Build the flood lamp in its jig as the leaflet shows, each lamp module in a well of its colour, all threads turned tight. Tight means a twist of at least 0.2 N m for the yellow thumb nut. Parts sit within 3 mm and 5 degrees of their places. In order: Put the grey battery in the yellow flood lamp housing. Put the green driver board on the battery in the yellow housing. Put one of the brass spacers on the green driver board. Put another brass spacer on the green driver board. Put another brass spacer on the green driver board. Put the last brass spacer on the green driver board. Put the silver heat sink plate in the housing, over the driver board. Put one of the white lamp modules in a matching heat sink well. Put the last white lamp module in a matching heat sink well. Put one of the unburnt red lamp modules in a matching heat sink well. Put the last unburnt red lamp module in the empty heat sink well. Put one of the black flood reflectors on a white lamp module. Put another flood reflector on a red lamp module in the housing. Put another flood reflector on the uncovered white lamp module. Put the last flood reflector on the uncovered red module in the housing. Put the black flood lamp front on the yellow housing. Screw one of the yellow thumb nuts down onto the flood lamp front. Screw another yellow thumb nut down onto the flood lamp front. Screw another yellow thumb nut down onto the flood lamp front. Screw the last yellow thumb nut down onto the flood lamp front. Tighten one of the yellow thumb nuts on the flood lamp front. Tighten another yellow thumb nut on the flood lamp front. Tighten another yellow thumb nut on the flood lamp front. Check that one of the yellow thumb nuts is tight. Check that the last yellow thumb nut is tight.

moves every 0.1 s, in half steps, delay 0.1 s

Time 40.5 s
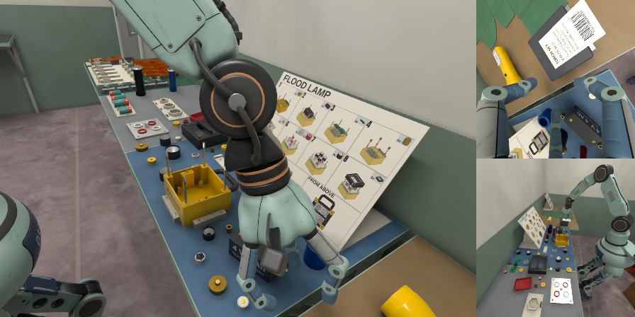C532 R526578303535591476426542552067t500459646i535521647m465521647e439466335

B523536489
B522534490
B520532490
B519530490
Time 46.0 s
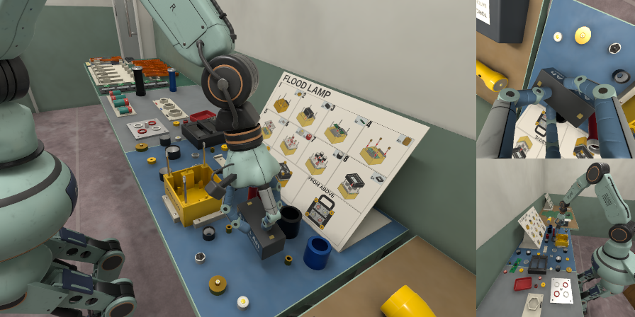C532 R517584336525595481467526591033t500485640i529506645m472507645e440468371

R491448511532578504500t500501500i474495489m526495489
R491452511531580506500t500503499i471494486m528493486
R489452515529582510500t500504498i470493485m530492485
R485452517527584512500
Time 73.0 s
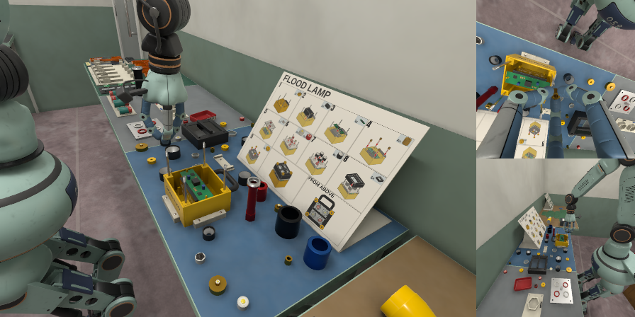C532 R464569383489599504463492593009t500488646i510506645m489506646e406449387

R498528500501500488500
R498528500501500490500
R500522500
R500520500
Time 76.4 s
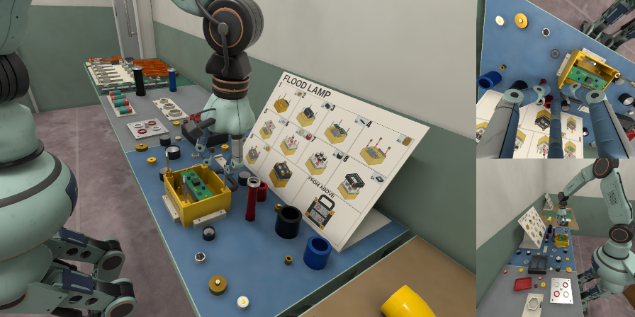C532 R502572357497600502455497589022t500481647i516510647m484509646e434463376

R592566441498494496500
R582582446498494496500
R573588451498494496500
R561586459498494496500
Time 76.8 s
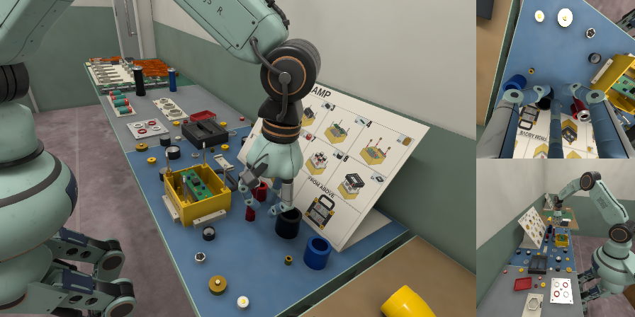C532 R522586343498600501451498587022t500481647i516510647m484509646e451481367

R542572473498496496500
R525554486
R510528495
R502510500
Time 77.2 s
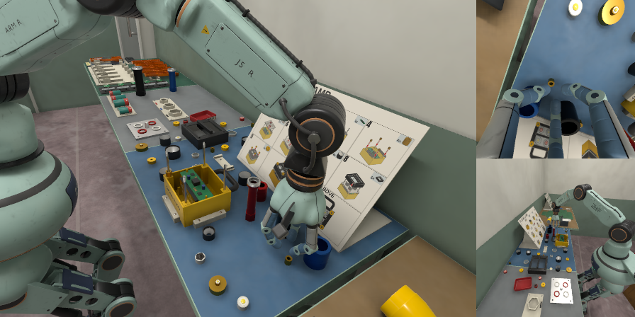C532 R532601336499600500448499586022t500481647i516510647m484509646e460497361

hold
hold
hold
R504516496500498498500
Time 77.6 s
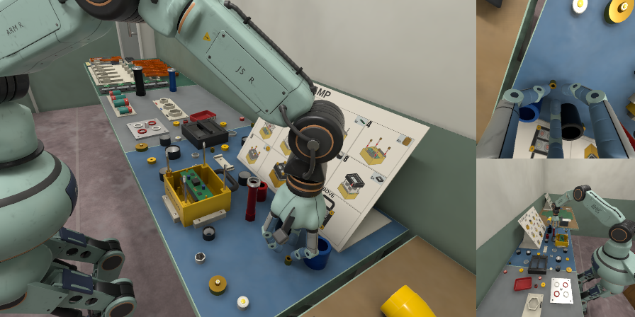C532 R532602336499600500448500586022t500481647i516510647m484509646e461498361

R508532493
R506534494
R502528498
R500516500
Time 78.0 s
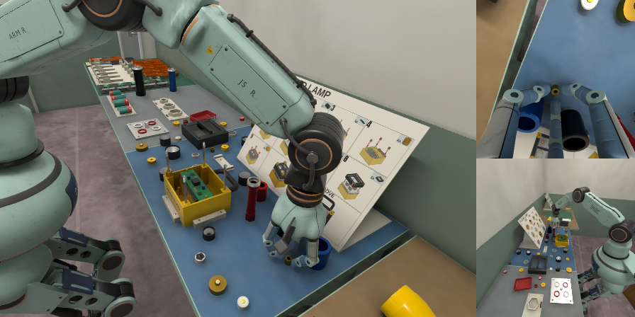C532 R533607335500600500447500585022t500481647i516510647m484509646e462501360

hold
hold
Ri501500500
Rt500505500i495497500m504498500
hold
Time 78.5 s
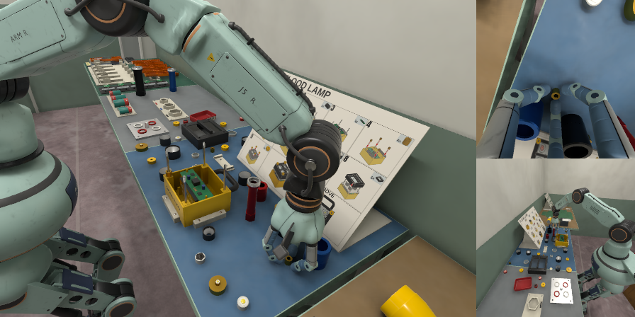C532 R533609335500600500447500585022t500481647i516510647m484509646e463503360

Rt500505500m504498500
Rt500505500i495497500m504498500
Rm504498500
Rt500501499i498498498m501499499
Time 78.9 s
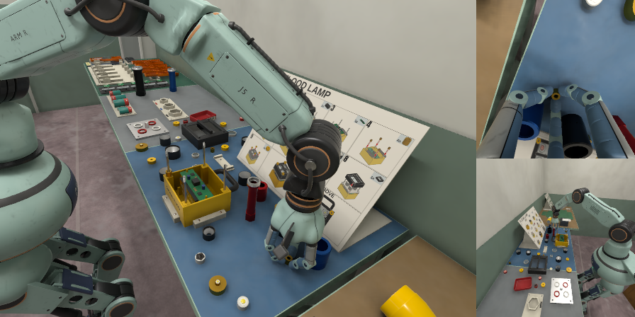C532 R533609335500600500447500585011t500487647i512507648m488507647e463502360

Rt500505497i493496495m506496496
Rt500509495i488493492m511493493
R500496500t500511494i486492492m513492492
R498478502
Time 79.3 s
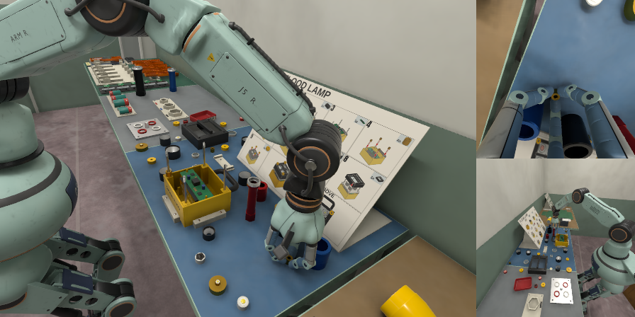C532 R533609335500600500447500585009t500488646i510506646m488506646e463503360

R494458506i487493493m513493492
R482440521500496500500
R469428538500494500500
R458416553500492500500
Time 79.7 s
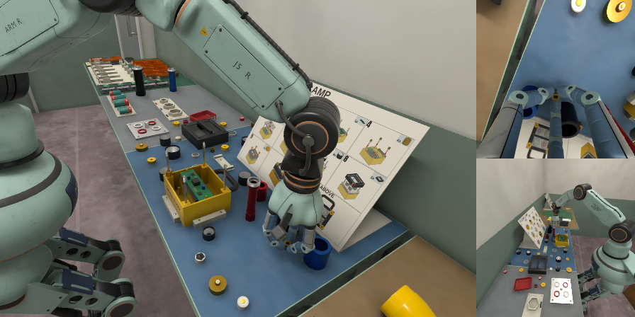C532 R531599338501600500446501584008t500489646i510505646m489507646e460496362

R448410562500492502500
R445408566500492502500
R443412568500490502500
R437422575500490502500
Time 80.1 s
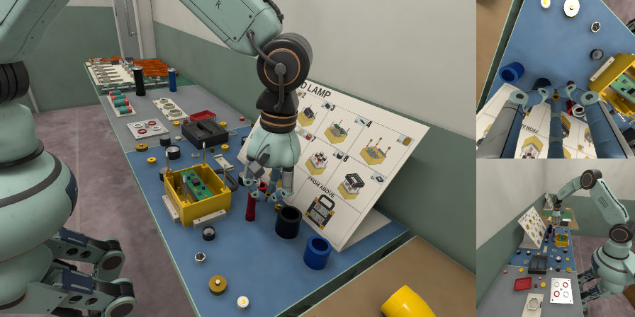C532 R520580352501600499441501581008t500489646i510505646m489507646e448476371

R432436583500490502500
R428462587500492502500i487495492m513492492
R425484592500492502500
R428498587
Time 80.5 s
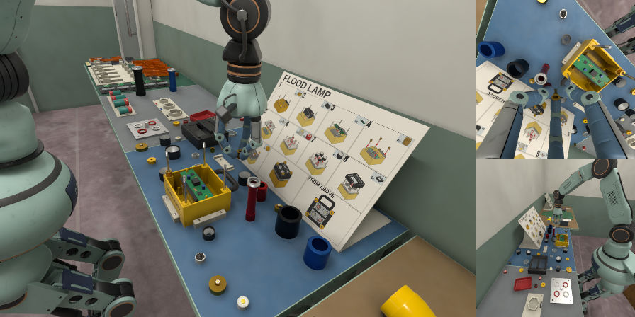C532 R505568370501600499435502576008t500489646i510505646m489507646e432462381

R434504581502496502500
R439506575
R445506568
R454506556
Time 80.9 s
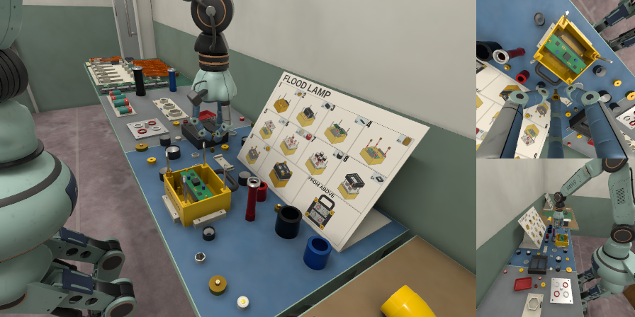C532 R491569388501600499433501575008t500489646i510506646m488507646e421456388

R465504541
R482502521
hold
hold
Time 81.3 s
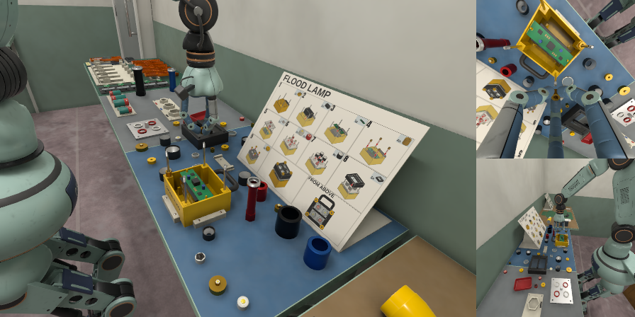C532 R484570395501600499433501575008t500489646i510506646m488507646e416453390

hold
hold
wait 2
R500514500502500498500i487495493
R502528500504500498500
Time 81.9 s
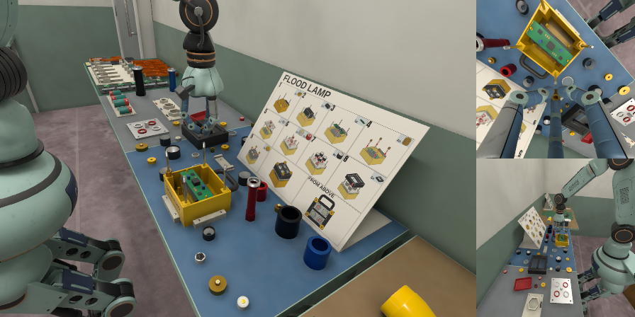C532 R484570395500600500433501575008t500489646i510506646m488507646e416453390

R502530500
R500524500
R498520500500500498500
R498518500
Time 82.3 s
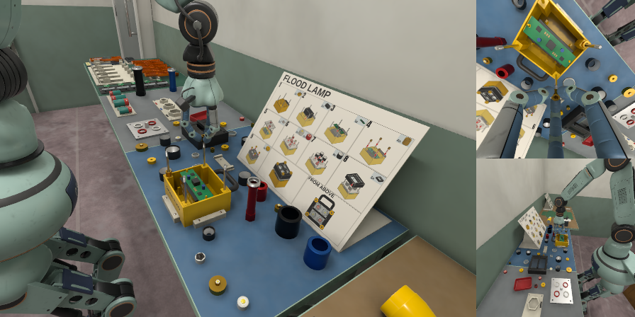C532 R485576395501600501433500575008t500489646i509506646m488507646e419455390

R500526500
R500536500
R502542500
R500544500
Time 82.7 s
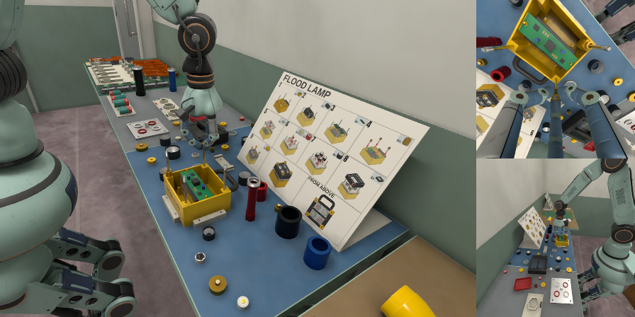C532 R485582395502600501433500575008t500489646i509506646m488507646e423457391

R498544500
R500542500
R502534500
R500524500
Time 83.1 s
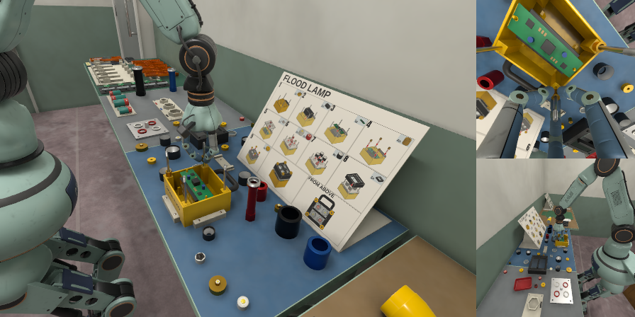C532 R485591395502600501433500575008t500489646i509506646m488507646e429461391

R498512500
R500504500t499509496i487496494m514492492
hold
hold
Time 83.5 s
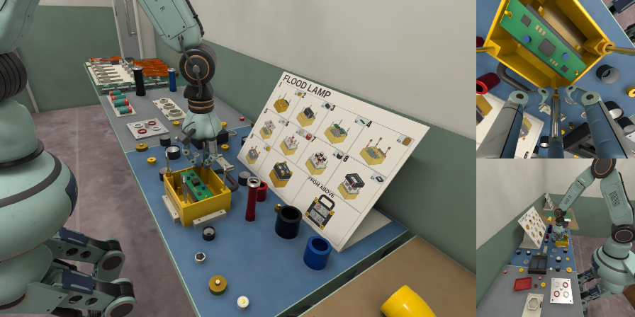C532 R485594395502600501433500575008t500489646i510506646m488507646e431462392

hold
hold
R500500500t499508496i488496494m512492493
Rt500504498i494498497m506496497
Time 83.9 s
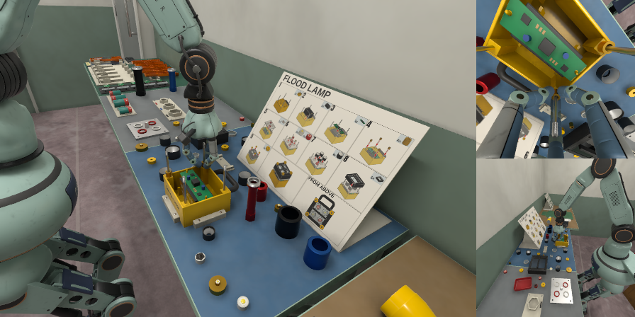C532 R485594395502600501433500575008t500489646i510506646m489507646e431462392

R500498500t500499500i501500500m499500500
R500494500t500497500i502501500m498501500
R500476500t500496500i504502500m496502500
R500454500t500496500i504502500m497502500
